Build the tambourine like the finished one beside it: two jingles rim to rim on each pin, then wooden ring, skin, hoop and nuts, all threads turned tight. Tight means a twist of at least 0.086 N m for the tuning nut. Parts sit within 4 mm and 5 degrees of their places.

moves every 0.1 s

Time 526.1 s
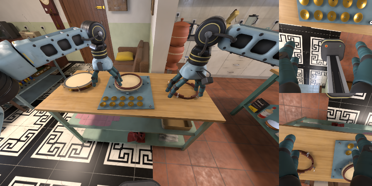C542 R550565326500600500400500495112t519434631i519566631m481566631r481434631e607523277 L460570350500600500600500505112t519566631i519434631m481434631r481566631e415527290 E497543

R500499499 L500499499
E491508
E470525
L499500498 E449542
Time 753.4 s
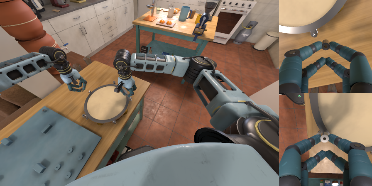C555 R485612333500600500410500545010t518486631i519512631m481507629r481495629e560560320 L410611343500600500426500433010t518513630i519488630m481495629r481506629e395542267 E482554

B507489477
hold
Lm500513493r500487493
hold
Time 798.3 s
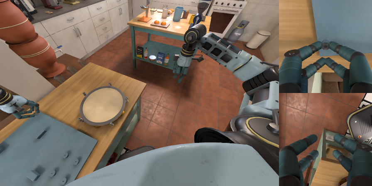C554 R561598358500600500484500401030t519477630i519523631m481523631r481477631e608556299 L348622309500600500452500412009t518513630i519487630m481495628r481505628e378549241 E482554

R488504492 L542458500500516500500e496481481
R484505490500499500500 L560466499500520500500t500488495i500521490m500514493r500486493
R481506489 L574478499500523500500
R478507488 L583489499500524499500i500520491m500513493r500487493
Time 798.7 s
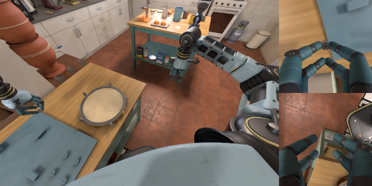C554 R555600355500600500485500401030t519477630i519523631m481523631r481477631e607557300 L367612309499600500434500425009t518513630i519487630m481495628r481505628e376544234 E482554

R475508487500499500500 L588496498499525499500
R474509486 L590498498500524499500i500519491
R473509485 L591499498500524499500t500489496m500512494r500488494e504495517
R473509485500499501500 L591500497500524499500e506492523
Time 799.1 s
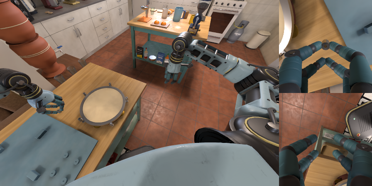C554 R547603351501600500485500401030t519477630i519523631m481523631r481477631e605559302 L396611309499600501417499445010t518513630i519487630m481494628r481506628e376544235 E482554

R473508485 L591500497499525499500
R473508485 L591500496499525498500i499518491r500489494
R473508485500499500500 L591500496499525498500t500489496i499518492m500511495r500489495
R474509485 L592500496500524498500t500490496i499517493r500490495
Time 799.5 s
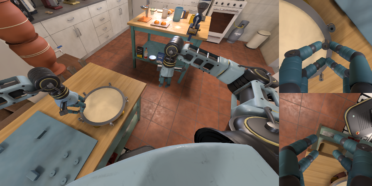C554 R537605347500600500487500401030t519477630i519523631m481523631r481477631e601561305 L424611308499600500405499470010t518513630i519487630m481494628r481506628e379541245 E482554

R473509485500499500500 L592500496500524499500i499517493m500510495
R474508486 L592500496500524499500i499516493e534494556
R475508486500499501500 L592500495500525499500t500491496i499516493m500509495r500491495e543495558
R477507487 L592500495500525499500i499515494r500491496e550497557
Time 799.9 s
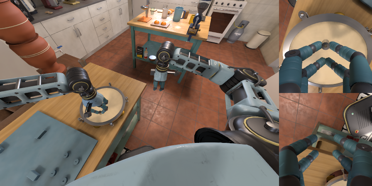C554 R529609342500600500487500401030t519477630i519523631m481523631r481477631e597564307 L453611307499600500400499496010t518513630i519487630m481494628r481506628e390539263 E482554

R480506488500499501500 L592500494499524498500t500491497i499515493m500509496e557499554
R483505490500499500500 L591500494499524498500i499515493e561502549
R485504492 L589500494500524498500i499516492m500509495
R489503493 L579500494500521499500i499515493
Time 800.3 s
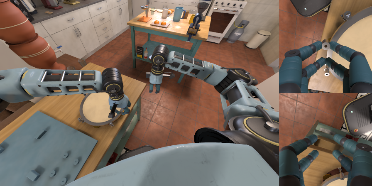C554 R523610339500600500488500401030t519477630i519523631m481523631r481477631e593566309 L482611305499600500403499523010t518513631i519488630m481494628r481506628e409539279 E482554

R492502495 L563500495500517499500i499514494m500508496r500492496
R495501496 L542500495500511499500i499513494
L523500496t500491497i499513495
Li499513495m500507497r500493497
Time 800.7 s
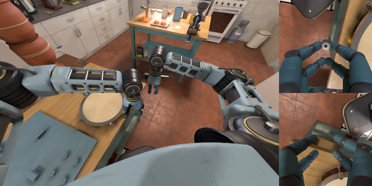C554 R522611339500600499488499401030t519477630i519523631m481523631r481477631e591567310 L495611304499600500406499534010t518513631i519487630m481494628r481506628e422540285 E482554

Li499513495
R499499499 Lt500492497i498513495
Lt500493497i498512495m500506497r500494497
Li498512495r500495497
L500499499t500494498i498511496m500505498r500495498
R499499499 Li498512496
Lt500493497i498512494m500506497r500494497
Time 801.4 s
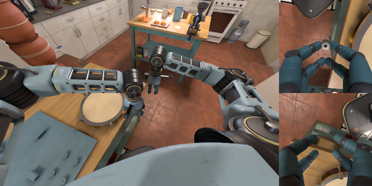C554 R522611339500600499488499401030t519477630i519523631m481523631r481477631e591567310 L496611304500600500406500535010t518513631i519487631m481494629r481506629e423540286 E482554

Li498512495
Li498511495m500505497
R499499498 Li498512495m500506497
Lt500492497i498514494m500508496r500492496
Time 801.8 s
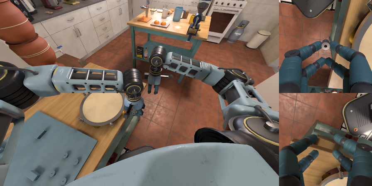C554 R521611339500600499488499401030t519477630i519523631m481523631r481477631e591567310 L496611304500600500406500535010t518513630i519487630m481494628r481506628e423540286 E482554

Lt500491497i498515494m500509496r500491496
R499499499 Lt500491496i498515493
Li498515493 B500498506
Li498515493 B501496516
Li498515494 B501492528
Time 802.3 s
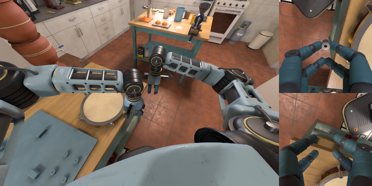C554 R521611339500600500488500401030t519477630i519523631m481523631r481477631e591567310 L496611304500600500406500535010t518513630i519487630m481494628r481506628e423540286 E482554

Lt500490496i498516493m500510495r500490495 B502489538
Li498517492m500511495 B502486549
L500500499i498517492 B503484558
Li498517492 B503482565
